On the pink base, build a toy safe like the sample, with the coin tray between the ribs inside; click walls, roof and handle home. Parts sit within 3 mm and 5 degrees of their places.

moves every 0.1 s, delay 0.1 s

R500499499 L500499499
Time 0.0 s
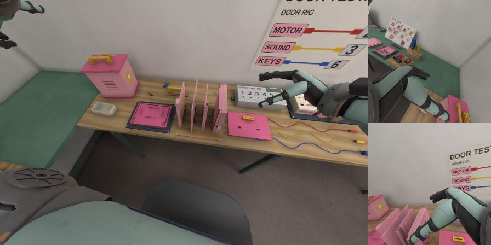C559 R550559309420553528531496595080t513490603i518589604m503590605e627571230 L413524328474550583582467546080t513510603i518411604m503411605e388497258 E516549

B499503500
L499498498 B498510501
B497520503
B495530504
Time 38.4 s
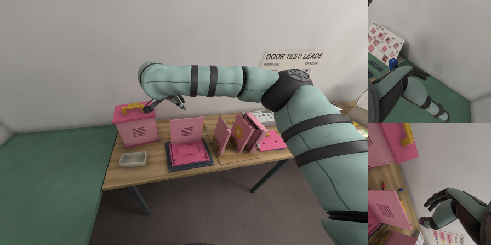C542 R500567350552584516479495598023t512522604i520557606m505558605e557530310 L380530277442550564555467577080t513510603i518411604m503411605e388503203 E490532

R478516486497501516500e496519504
R477520486497501517500e499522504
R477522486496501518500e499523504
R477521485496501518500
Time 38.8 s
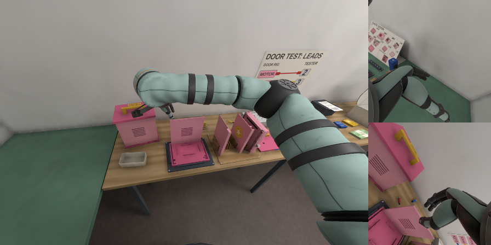C542 R489575344530595511482495598023t512522604i520557606m505558605e555536311 L380530277442550564555467577080t513510603i518411604m503411605e388503203 E490532

R477522485497501518500
R478522485497501518500
R478522485496500519500
R477522485497501519500
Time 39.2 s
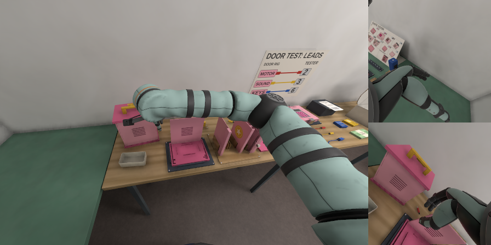C542 R477585338503600505485495599023t512522604i520557606m505558605e555546312 L380529277442550564555467577080t513510603i518411604m503411605e388502203 E490532

R477523485497501518500
R477523486497501518500
R477522485497501518500
R477523485496501518500
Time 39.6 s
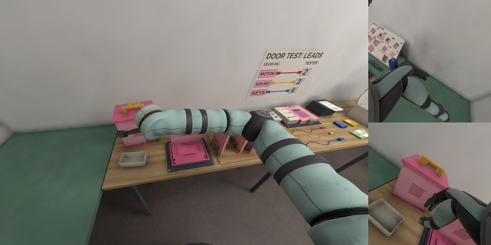C542 R466596332476597501488496599023t512522604i520557606m505558605e554558312 L380529277442550564555467577080t513510603i518411604m503411605e388502203 E490532

R477524485496501518500
R478524486497501518500
R478524486497501518500
R479525487498501517500
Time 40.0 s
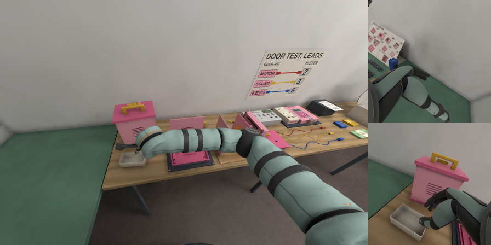C542 R454606325451587496490499599023t512522604i520557606m505558605e553573309 L380529277442550564555467577080t513510603i518411604m503411605e388502203 E490532

R482525488498501514500
R489520491499500510500
R495513496500500506500
R499506498
